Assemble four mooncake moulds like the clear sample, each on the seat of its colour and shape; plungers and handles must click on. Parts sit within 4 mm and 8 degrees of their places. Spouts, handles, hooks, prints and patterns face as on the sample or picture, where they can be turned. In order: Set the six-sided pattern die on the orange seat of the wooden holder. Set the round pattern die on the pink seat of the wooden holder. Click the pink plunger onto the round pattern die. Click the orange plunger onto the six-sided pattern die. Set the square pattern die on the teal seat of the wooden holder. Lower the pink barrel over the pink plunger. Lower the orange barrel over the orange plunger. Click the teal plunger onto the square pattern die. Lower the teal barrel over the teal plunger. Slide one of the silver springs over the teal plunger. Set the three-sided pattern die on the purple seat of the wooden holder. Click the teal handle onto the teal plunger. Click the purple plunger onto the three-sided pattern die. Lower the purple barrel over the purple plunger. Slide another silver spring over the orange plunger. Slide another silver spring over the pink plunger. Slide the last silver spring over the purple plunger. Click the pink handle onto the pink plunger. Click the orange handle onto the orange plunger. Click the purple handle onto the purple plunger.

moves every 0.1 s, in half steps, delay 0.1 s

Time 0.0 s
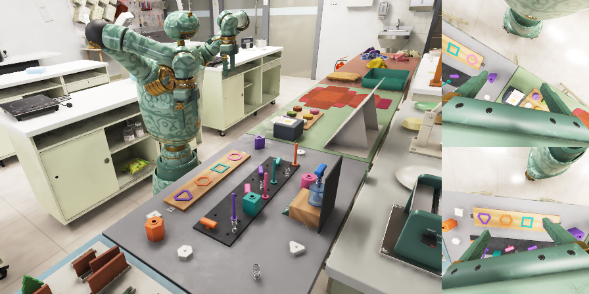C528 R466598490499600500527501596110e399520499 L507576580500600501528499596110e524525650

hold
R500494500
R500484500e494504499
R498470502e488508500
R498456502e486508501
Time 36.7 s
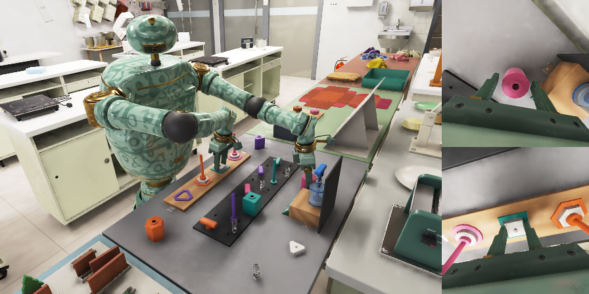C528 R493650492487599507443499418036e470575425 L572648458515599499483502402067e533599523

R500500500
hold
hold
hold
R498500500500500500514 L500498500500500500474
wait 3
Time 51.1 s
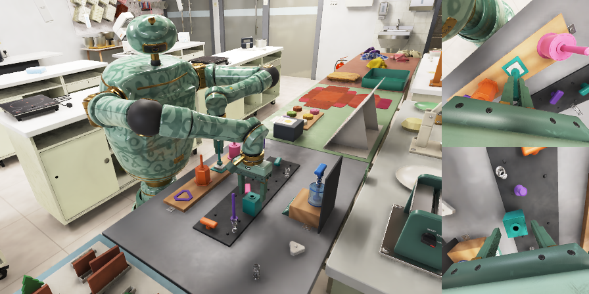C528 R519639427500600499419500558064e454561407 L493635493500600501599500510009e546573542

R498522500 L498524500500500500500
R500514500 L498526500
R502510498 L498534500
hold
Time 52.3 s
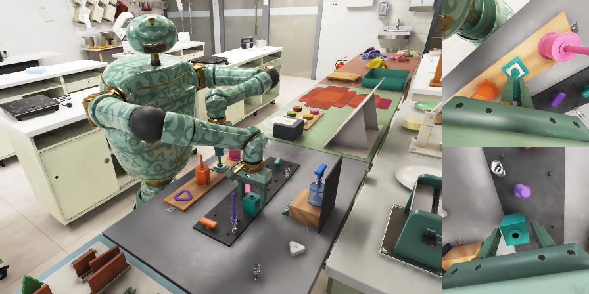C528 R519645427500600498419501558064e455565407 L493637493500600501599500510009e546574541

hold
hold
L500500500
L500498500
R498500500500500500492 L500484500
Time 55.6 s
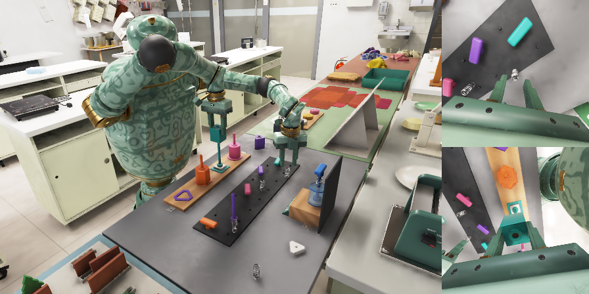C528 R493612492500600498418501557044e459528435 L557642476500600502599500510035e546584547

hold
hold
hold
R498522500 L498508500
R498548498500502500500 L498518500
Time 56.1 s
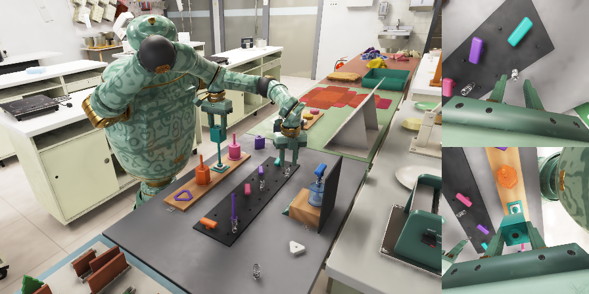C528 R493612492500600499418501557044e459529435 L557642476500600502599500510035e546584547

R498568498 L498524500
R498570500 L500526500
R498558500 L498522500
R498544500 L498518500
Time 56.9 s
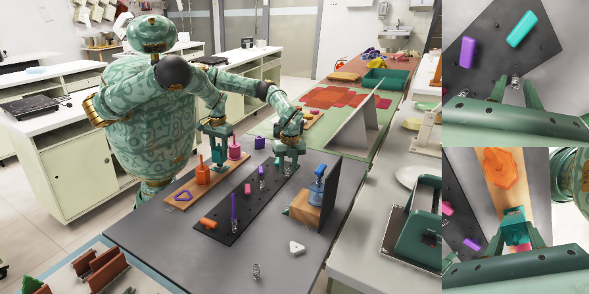C528 R493636491500600499418501557044e468541437 L557650476500600502599500510035e546589547

R498528500
R498518500
R498512500
R500508500
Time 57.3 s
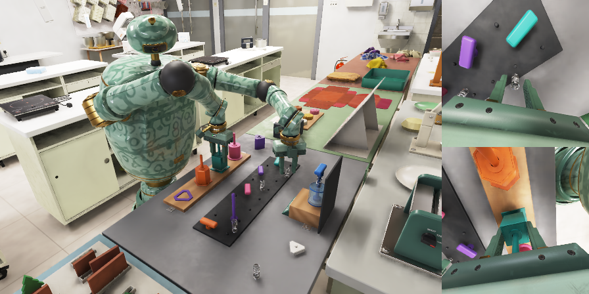C528 R493642491500600499418501557044e470545438 L557650476500600502599500510035e546589547

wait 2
R498500500
hold
R498500500500500500514 L498498500500498500475
hold
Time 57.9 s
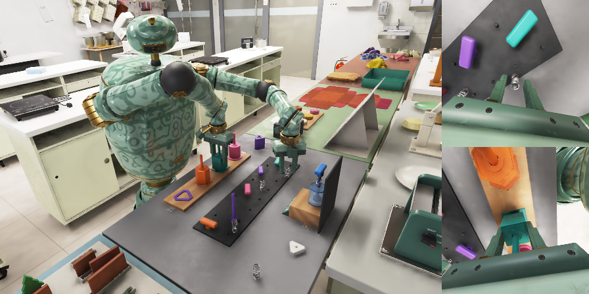C528 R493643491500600499418501558044e470546438 L557650476500600502599500510035e546589547

L498498500500500500500
hold
R500496500
R500482500
R500464500
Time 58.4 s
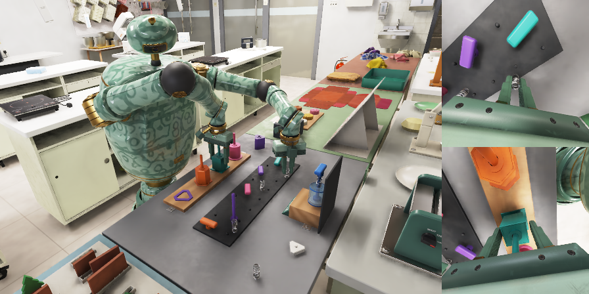C528 R493643491500600499418501558058e470546438 L557650476500600502599500511015e546589547

R500434500
R501410496
R509400480500502500500
R518406462502506500500
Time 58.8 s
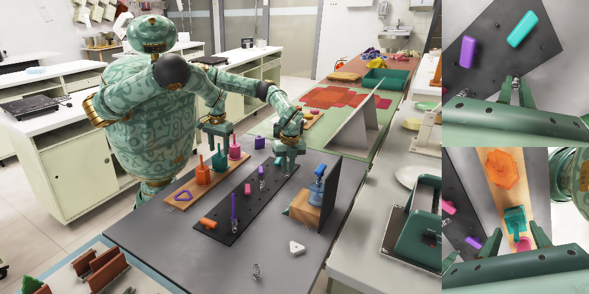C528 R493630491501600499418501558058e466539436 L557650476500600502599500511015e546589547

R530420440504518497500 L500500500
R539440424505528495500e452478450
R544462415507534495500e457488451
R546480415507536495500 L498496500
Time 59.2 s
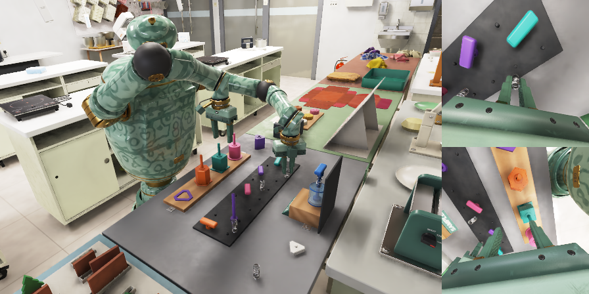C528 R498614480503600501425501567058e456531426 L557650476500600502599500511015e546589547

R544492417505538493500 L498486500
R542500417504538491500 L494470503
R542506417504536491500 L475454509
R540512420504536491500 L452444513
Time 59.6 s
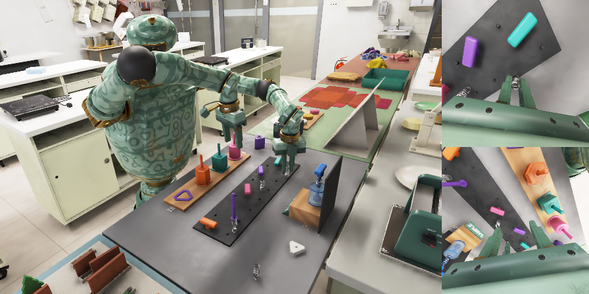C528 R508611462508600505446501584058e450533417 L557647477500600501599500511015e546587547

R541516422503536491500 L432440518
R539516424502536489500 L421440522
R539518426502536489500 L413442524
R538522426502536489500e494512487 L409444525
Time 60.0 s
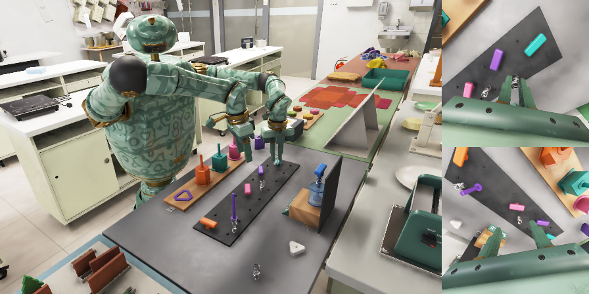C528 R516614446516599505469501595058e447537411 L545635480501600501599499511015e548579551

R538524426500536490500e501514492 L407448527
R538524426500536488500 L407452527
R538528426500536488500e505536483 L405454525
R537530424498536490500e508538486 L405454523
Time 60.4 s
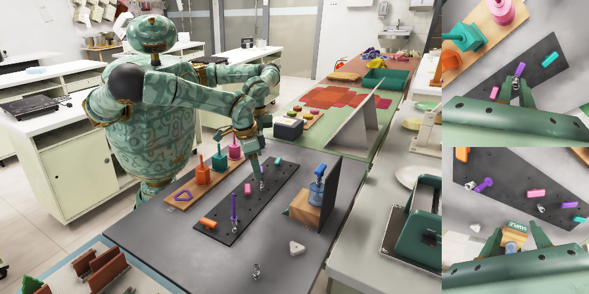C528 R524619430524597501495501600058e447541408 L526624485501600501599499511015e548570553

R537532424498536490500e513536492 L403456526
R538532426496536489500e515540493 L403464528
R539536426496536489500e515548493 L403472526
R537540424496536491500 L411486524
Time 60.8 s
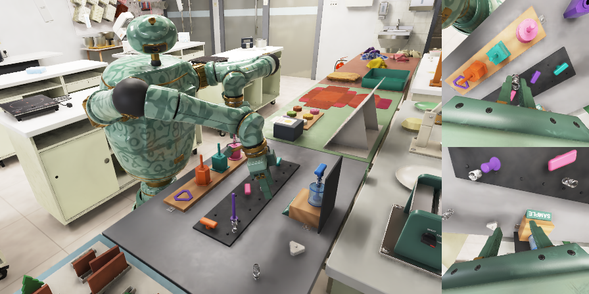C528 R532626414530595492521501598058e449549406 L507615490501600501599499511015e546560549

R540544420496536491500e523554504 L438502517
R539546422494536489500e525562506 L465512510
R538554426494534489500e533562514 L485512505
R535554433494532491500e535560524 L494504501
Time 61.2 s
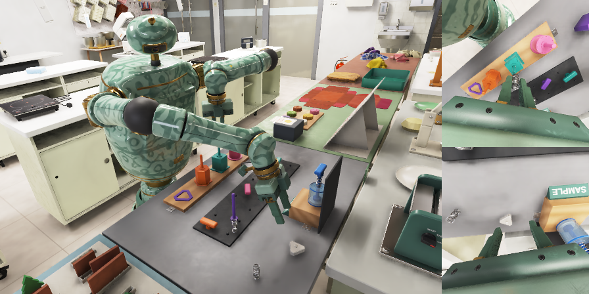C528 R540635397533593482546501589058e454561406 L493615493500600501599499511015e544556544

R524548453495522495500e527554524
R514534475497510496500e517536515
R507518493
R502506500
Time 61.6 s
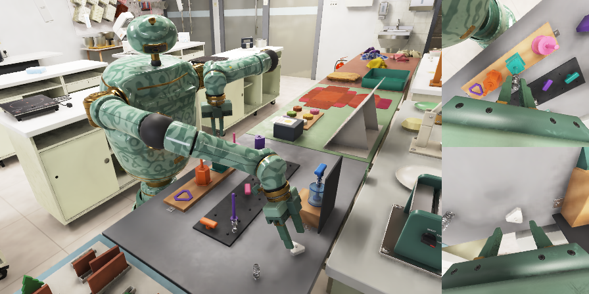C528 R545645386533591474559501580058e459572410 L493616493500600501599500511015e544556543

hold
hold
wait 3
R498496502
hold
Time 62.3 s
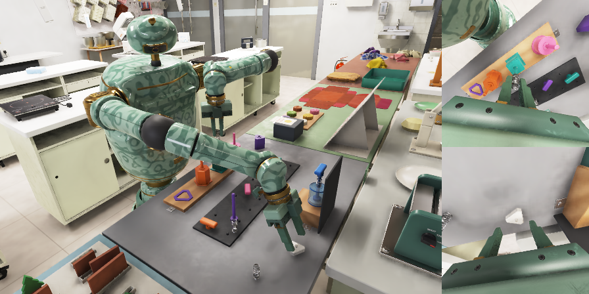C528 R545646386533591474559501580058e460572411 L493616493500600501599500511015e544556543

hold
hold
R500506502 L500510500
R500514502 L500522500e503524495
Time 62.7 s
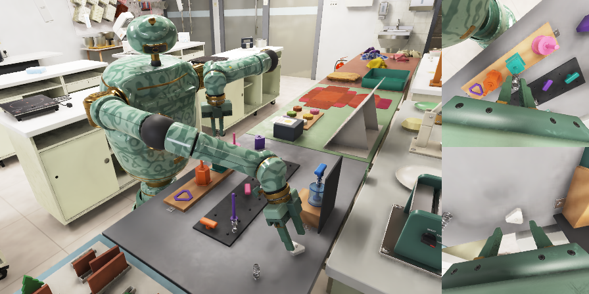C528 R545646386533591474559501580058e459572410 L493616493500600501599500511015e544556543

R500520502 L500528500
R500520500 L500530500
R498518500 L498540500
R498514500 L498550500
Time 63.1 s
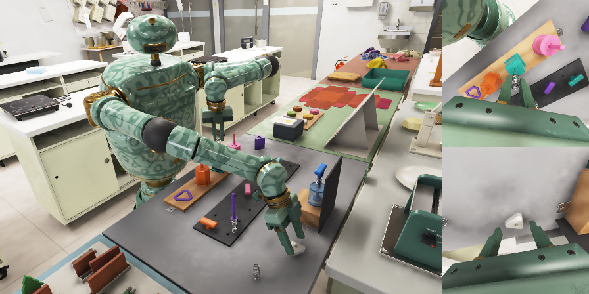C528 R545650387533591474559501580058e460575411 L493622493500600501599500511015e545561542

R500508500 L498546500
R500506500 L500536500
L500522502
L498512502
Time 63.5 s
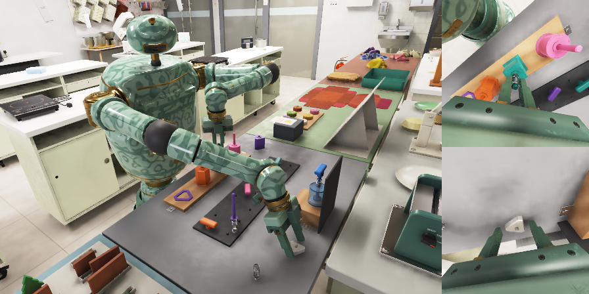C528 R546652387533591474559501580058e461577412 L493631493500600501599500511015e546568541

L498504500
hold
hold
hold
R498498500500500500475 L500498502500500500514
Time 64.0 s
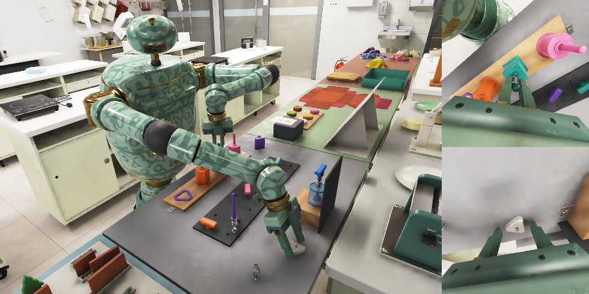C528 R546652386533591474559501580058e461577412 L493632493500600501599500511015e546570541

hold
L498500500
L498500500
R500490502 L498490500
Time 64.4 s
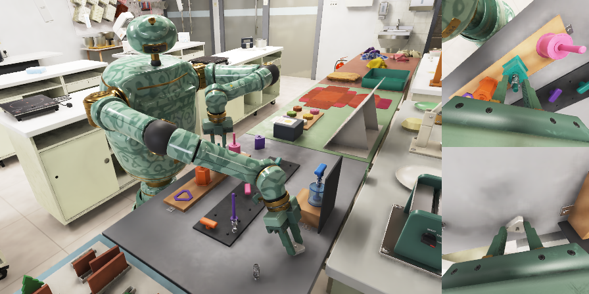C528 R545652386533591474559501580037e460576412 L493632493500600501599500511029e546570542

R500474502500500500495 L500474500e501488504
R489450508500496500500 L500456502
R473428519500490500500 L504440501
R457418530500482500500 L523440502500504500510
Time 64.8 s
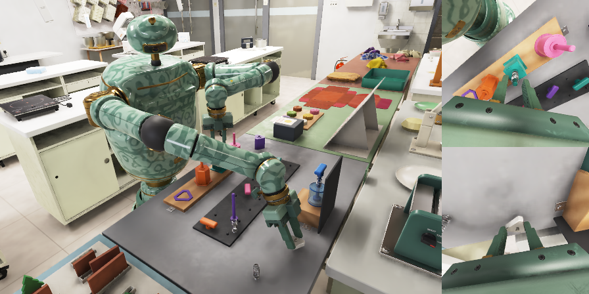C528 R544645388534591474558502582037e459573410 L493626493500600501599500511029e546567542

R444426541500472500500e437424456 L554458505500510500500
R437438548500464502500 L583484507500516500500
R434448551500462502500 L597506511500520500500
R434454549502462502500 L601520510500524500500
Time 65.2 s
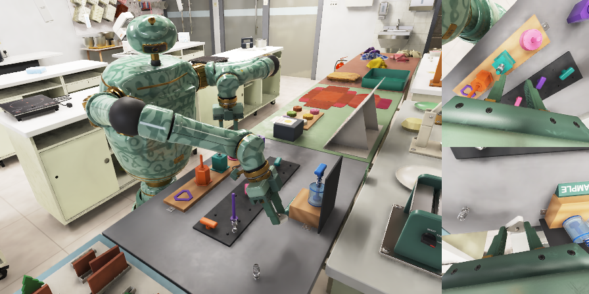C528 R533631396538590481540502592037e446557401 L506619494500600501600500503039e547563551

R434460549502462502500 L601530510500526498500
R434466551502462502500 L601536508500526498500e505556548
R432470551500462500500e435482479 L599542509500528498500e501558540
R434474551500462500500 L595548509500528498500e497554531
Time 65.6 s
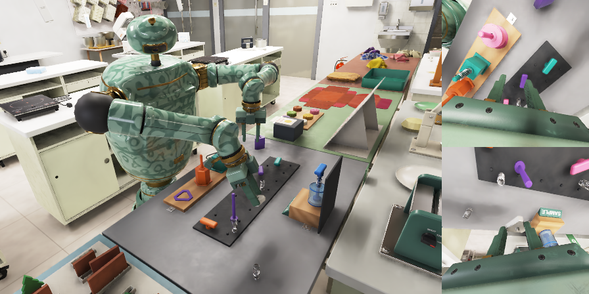C528 R519623406542591493514501599037e431552394 L527626496499600501599501484039e549573564

R432476551500462502500 L593552510500526498500e494550525
R432480551500460502500 L587558509500524498500
R434484549502462502500 L578562506500522498500
R432488549502462502500 L560560505500516498500
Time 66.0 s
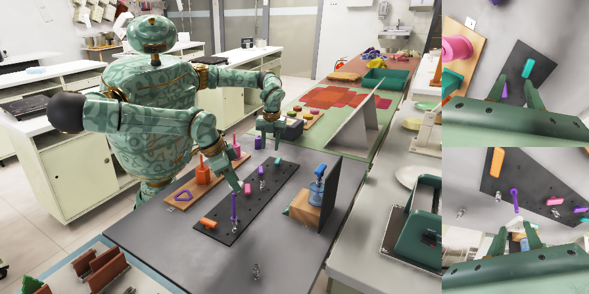C528 R506619416542591504487501599037e419550391 L545637498499600501594502466039e548583569

R430490551500462502500 L533546502500510498500
R428494554500460500500 L513528502
R426498552500460500500 L502512500
R426504552500462502500
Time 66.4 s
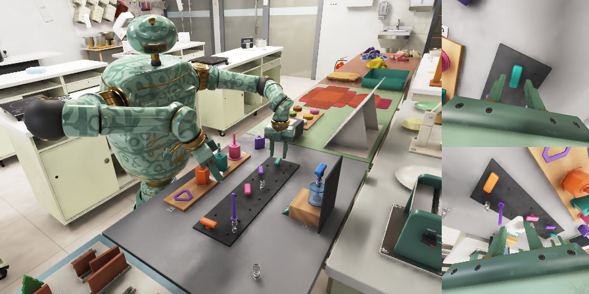C528 R491617427539591515461501592037e407552389 L552645499499600501592502460039e547590570

R426510552500462502500e461516497 L500500500500500498500
R426520552502462502500e461518497
R426530552502462500500e465522498
R428544550500462500500
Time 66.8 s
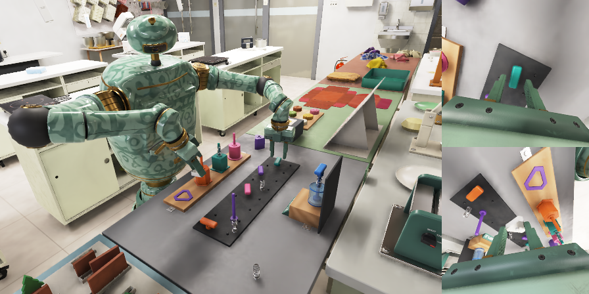C528 R476620438533591526438500578037e398556388 L552645499500600501592501460039e547590570

R435558544500462502500
R448572536500466502500
R462584527500476500500
R475578517500486500500
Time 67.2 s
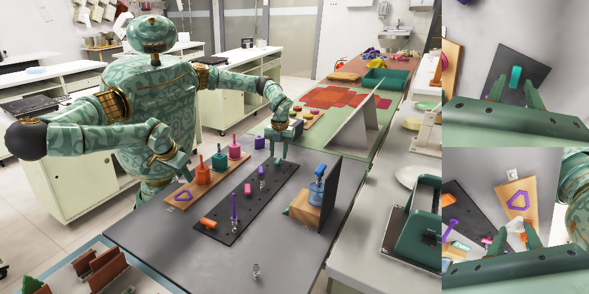C528 R464634446525591533420500560037e394563387 L552645499500600501592501460039e547590570

R487556508
R494532503
R498512500
hold
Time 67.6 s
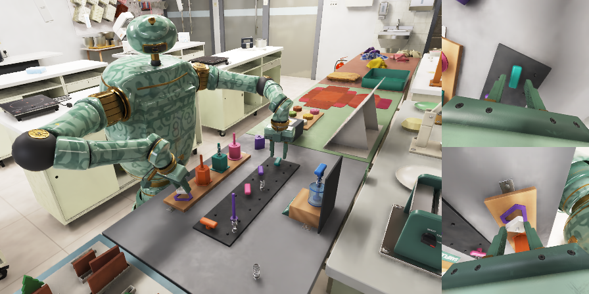C528 R462644448524591534418500557037e396570386 L552645499500600501592501460039e547590570

hold
L498500500
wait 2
L498498500
hold
L498500500
L498500500
hold
R498502502 L500500500
R500510502 L500512500
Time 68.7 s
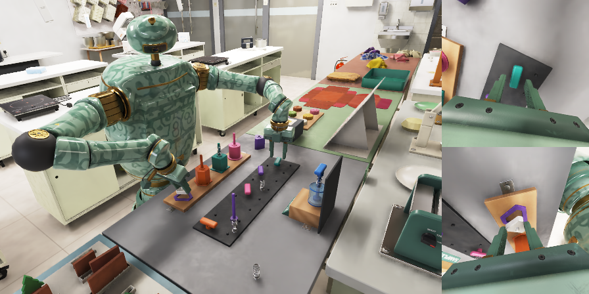C528 R462644448524591534418500557037e396570386 L552646499500600501592501460039e547590570

R500520502 L498524500
R500520500 L498528500
R498516500 L498524500
R500510500 L498516500
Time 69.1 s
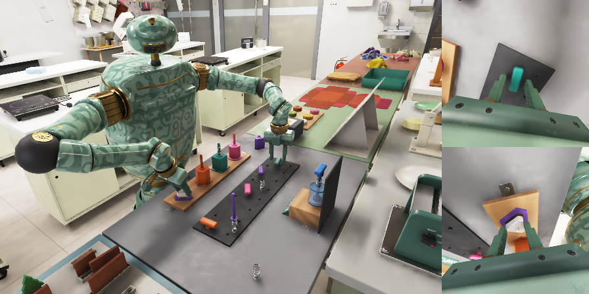C528 R462647448524591534418500557037e397571386 L551650499500600501592501460039e546592570

R500508500 L500508500
hold
hold
hold
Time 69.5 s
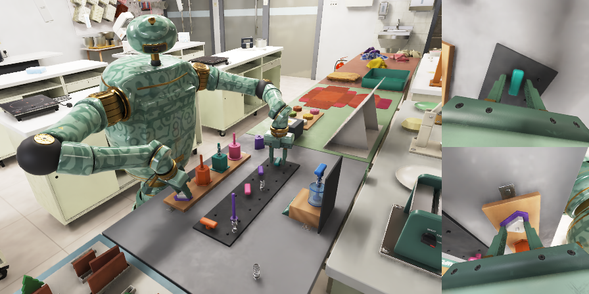C528 R462649448524591534418500557037e398572386 L551652499500600501592501460039e546594570

hold
R498500500500500500514 L498500500500500500461
hold
hold
L500498500
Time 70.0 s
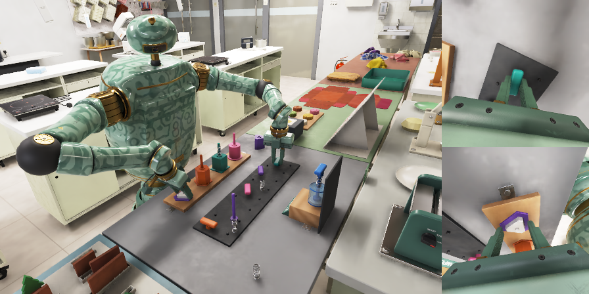C528 R462649448524591534418500557051e397572386 L551652499500600501592501460020e546594570

R500496500 L500496500
R500482500 L498484500
R504466499498500500500 L494468501
R518444489494500503500 L475446498500502500500
R538430477493502505477e527444503 L450434495500504500500
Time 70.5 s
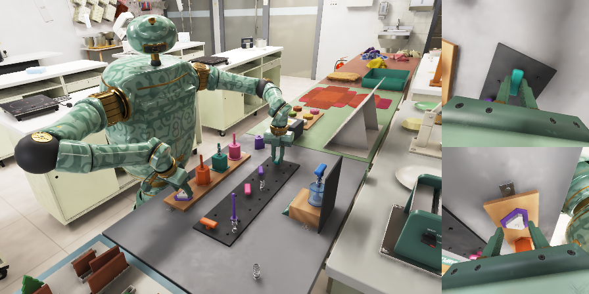C528 R462646448524591534418500557051e397571386 L551649498500600501592501460020e546592570

R557428465487502508500 L431428492500508500500
R568434457484502511500 L421428492500510502500
R573442452482502513500 L415430491502510502500
R576448450482502513500 L411432492502510502500
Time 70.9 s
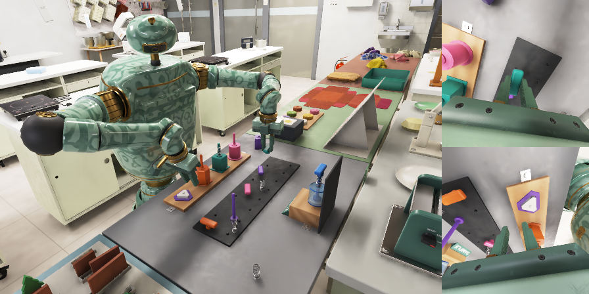C528 R473632441519595526419500558028e406558387 L539635497500600501590500456020e548583568

R578454449482502511500 L411436490500510502500
R580458449482504511500 L409438490500510502500
R584464446482504513500e580462536 L405442491500510502500
R585470444482502513500e587468543 L403444489500510500500
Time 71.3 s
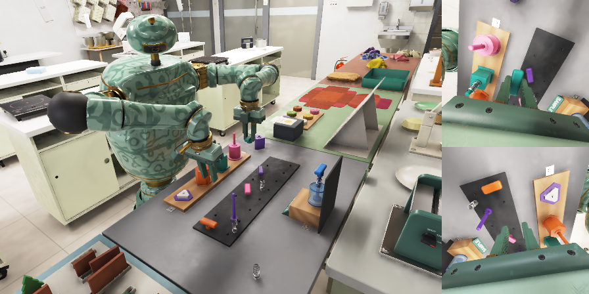C528 R489622430509599513420500560028e421549392 L521621495500600501586500450020e549572560

R582484447482502511500 L407458490500510502500
R575496452483502509500 L413470491500508502500e485468440
R551512466 L436494493
R527522481494502501500 L464510494
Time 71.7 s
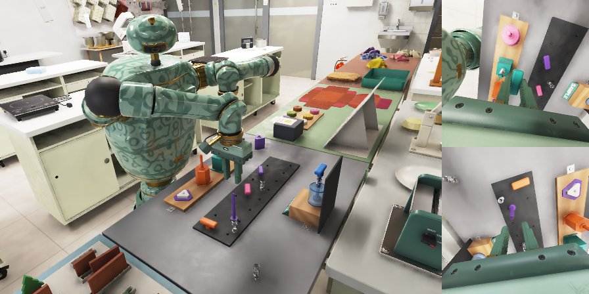C528 R506618419500600501421499561028e438545400 L502612493500600501583500444020e547562548

R509518492 L484512499
hold
hold
hold
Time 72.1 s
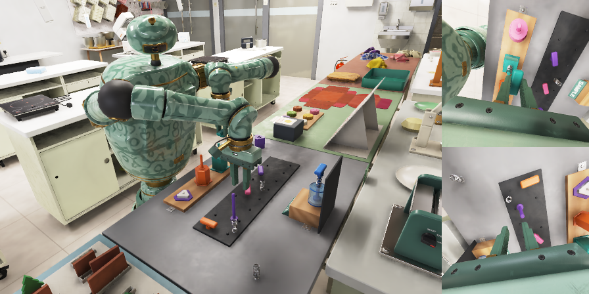C528 R510621416499600499421500561028e442548402 L497614492500600501583501444020e546563545

hold
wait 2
R498500498
hold
hold
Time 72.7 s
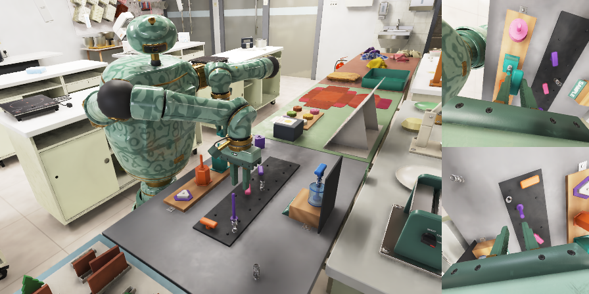C528 R510621416500600499421501562028e442548402 L497614492500600501583501444020e546563545

hold
B499500500
B494499498
L498498500 B487498496
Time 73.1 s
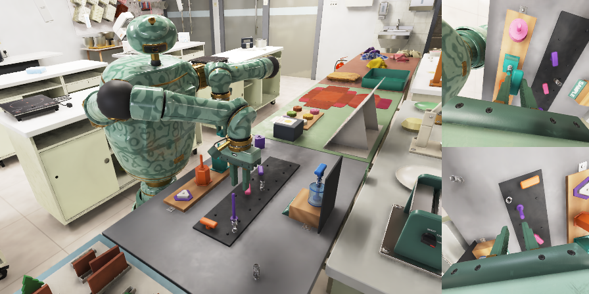C528 R509621416499600499421500562028e441548402 L497614492500600501583501444020e546563545

B485498495
hold
hold
hold
